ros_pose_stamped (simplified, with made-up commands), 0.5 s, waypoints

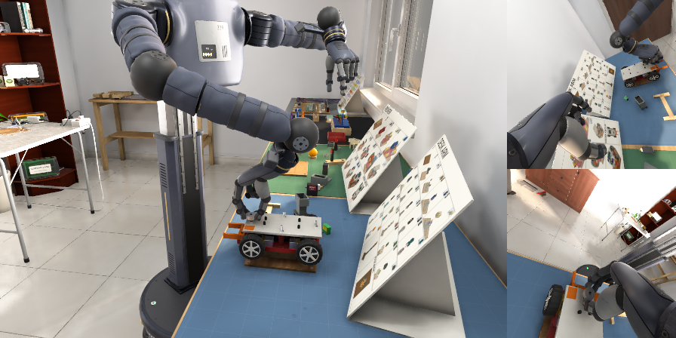R 480 -190 855, 0 0 -100, -95 -31 0, 16, tips 15 33 123, 24 64 125, 6 64 124, -10 40 63, -21 39 57. L 430 200 1103, 1 0 -100, -87 50 0, 46, tips 15 -5 124, 15 -88 125, 6 -44 74, -10 -40 66, -22 -39 60. Base. Camera 996 -687 1216, -68 66 -33, 70 72 0
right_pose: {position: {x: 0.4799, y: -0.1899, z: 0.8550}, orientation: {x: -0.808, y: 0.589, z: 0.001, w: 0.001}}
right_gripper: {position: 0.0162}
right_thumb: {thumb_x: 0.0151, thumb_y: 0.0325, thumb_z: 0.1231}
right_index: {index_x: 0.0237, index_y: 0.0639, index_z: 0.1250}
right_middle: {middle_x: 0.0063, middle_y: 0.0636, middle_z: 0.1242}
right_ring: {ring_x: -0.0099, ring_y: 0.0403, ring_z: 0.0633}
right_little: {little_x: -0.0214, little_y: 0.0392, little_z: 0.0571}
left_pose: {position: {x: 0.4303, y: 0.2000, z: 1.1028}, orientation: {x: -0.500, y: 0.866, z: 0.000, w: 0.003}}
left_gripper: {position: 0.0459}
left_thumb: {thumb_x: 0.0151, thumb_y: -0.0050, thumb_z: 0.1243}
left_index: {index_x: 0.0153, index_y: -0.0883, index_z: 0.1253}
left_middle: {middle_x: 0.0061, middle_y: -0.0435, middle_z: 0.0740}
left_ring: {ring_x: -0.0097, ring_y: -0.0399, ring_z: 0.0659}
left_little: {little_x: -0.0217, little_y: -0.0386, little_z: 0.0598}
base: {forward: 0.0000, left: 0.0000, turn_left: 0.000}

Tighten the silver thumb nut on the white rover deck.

right_pose: {position: {x: 0.4793, y: -0.1909, z: 0.8551}, orientation: {x: -0.557, y: 0.831, z: -0.003, w: 0.002}}
right_gripper: {position: 0.0006}
right_thumb: {thumb_x: 0.0177, thumb_y: 0.0535, thumb_z: 0.1157}
right_index: {index_x: 0.0214, index_y: 0.0502, index_z: 0.1209}
right_middle: {middle_x: 0.0053, middle_y: 0.0521, middle_z: 0.1205}
right_ring: {ring_x: -0.0098, ring_y: 0.0408, ring_z: 0.0583}
right_little: {little_x: -0.0209, little_y: 0.0400, little_z: 0.0530}
left_pose: {position: {x: 0.4301, y: 0.2003, z: 1.1029}, orientation: {x: -0.500, y: 0.866, z: 0.000, w: 0.003}}
left_thumb: {thumb_x: 0.0149, thumb_y: -0.0044, thumb_z: 0.1243}
left_middle: {middle_x: 0.0061, middle_y: -0.0435, middle_z: 0.0734}
left_ring: {ring_x: -0.0098, ring_y: -0.0398, ring_z: 0.0659}
left_little: {little_x: -0.0215, little_y: -0.0391, little_z: 0.0596}
